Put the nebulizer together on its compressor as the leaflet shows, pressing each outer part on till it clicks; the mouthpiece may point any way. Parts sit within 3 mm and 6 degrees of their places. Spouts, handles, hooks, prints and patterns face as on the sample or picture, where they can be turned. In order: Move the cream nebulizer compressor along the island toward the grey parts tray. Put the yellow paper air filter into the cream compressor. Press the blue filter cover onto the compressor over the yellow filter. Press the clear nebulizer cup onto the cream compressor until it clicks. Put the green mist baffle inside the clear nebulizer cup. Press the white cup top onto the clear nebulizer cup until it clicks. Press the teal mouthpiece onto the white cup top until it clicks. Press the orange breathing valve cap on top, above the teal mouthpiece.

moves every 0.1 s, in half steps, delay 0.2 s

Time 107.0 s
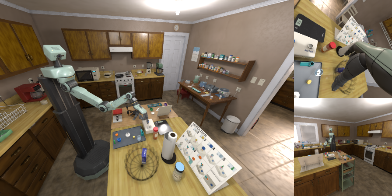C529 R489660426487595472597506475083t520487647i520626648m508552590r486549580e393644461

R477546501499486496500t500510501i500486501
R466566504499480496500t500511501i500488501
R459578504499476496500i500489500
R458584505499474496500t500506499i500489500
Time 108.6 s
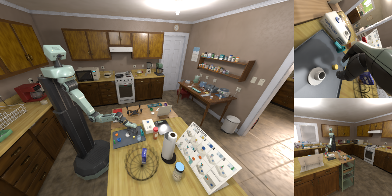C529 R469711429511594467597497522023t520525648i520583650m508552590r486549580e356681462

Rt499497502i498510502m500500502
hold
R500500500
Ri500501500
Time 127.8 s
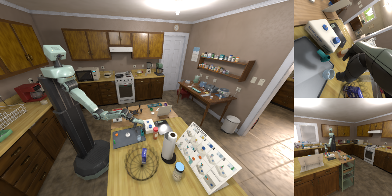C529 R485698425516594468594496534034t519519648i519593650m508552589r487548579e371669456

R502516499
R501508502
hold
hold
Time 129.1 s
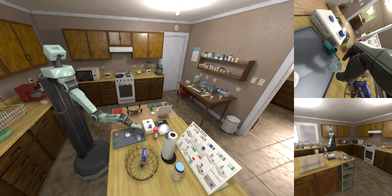C529 R483708423515593468594497534034t519519648i519593650m508552589r487548579e369671456

R500510500t500504500
Rt500503500i500496500
Rt500503500i500496500
Rt500503500
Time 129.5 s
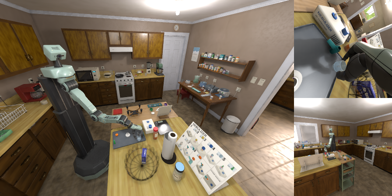C529 R483712423515593468594497534027t520524648i520588650m508552589r487548579e368672456

Rt500503500i500496500
Rt500504500
Rt500499500i500501500
Rt500505499i501495499m500500499r500500499
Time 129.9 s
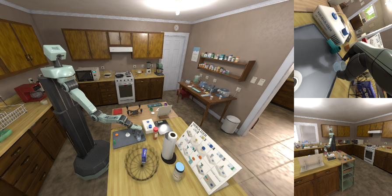C529 R483712423515593468594497534023t520527649i520585650m508552589r487548579e368672456

R500496500t501512498i502488498m500500496r500500497
R500484500t501517496i502483496r500500496
R501468504m500500496
R507446517t501518496i502483496m500500496r500500497
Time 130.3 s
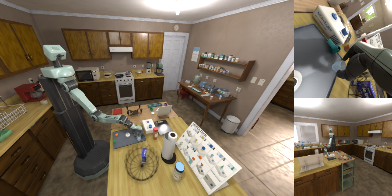C529 R483712423515593468594497534021t520528648i520584650m508552587r487548578e368672456

R515430535500498500500t501517496m500500496r500500497
R525434559500494500500m500500496r500500497
R533446580501492502500m500500496r500501497
R538458589501492502500m500500496r500501497
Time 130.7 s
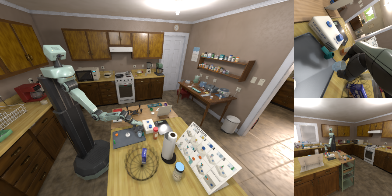C529 R486699428516593468594496535020t520529648i520583649m508552582r487548574e371670457

R539468591500492500500
R539474593500492500500m500501497r500501497
R539476593500492500500
R538478595500492500500
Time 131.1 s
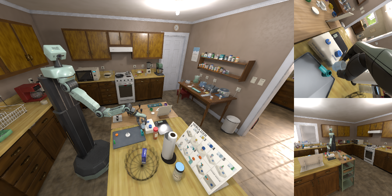C529 R494690448517593469591497541020t520529648i520583650m508553577r487549570e378665464

R538482595500492500500r500502499
R537496587500492500500
R531512574502492499500
R517522543
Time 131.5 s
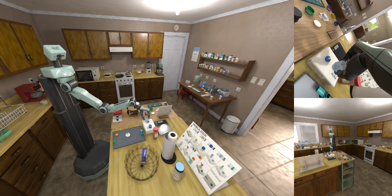C529 R503686469518593469589498546020t520529648i520583650m508554576r487551568e385658473

R505526511
R499518498499500498500
R499508496
hold
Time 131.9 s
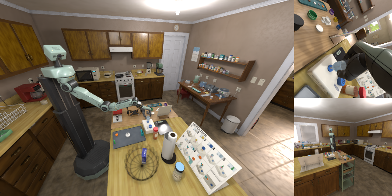C529 R507691477519594470587498549020t520529648i520583650m508554576r487552568e388655477

hold
hold
hold
R498504501
R499510503
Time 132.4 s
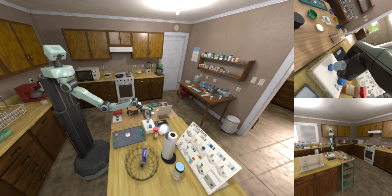C529 R507691477520593470587497549020t520529648i520583650m508554576r487552568e387656477

R501514502
R500516500
R500514500
R500512500
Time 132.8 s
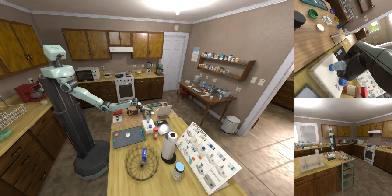C529 R507694477520593470587497549020t520529648i520583650m508554576r487552568e387656477

hold
hold
hold
R500506500t502528492i504473492m500500501
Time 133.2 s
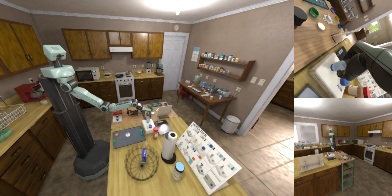C529 R507696477520593470587497549020t520529648i520583650m508554576r487552568e387657477

R500512500t504541485i507461485
R498516501t505542484i507460484
R498522501t506542484i508460484m500501500
R500526500
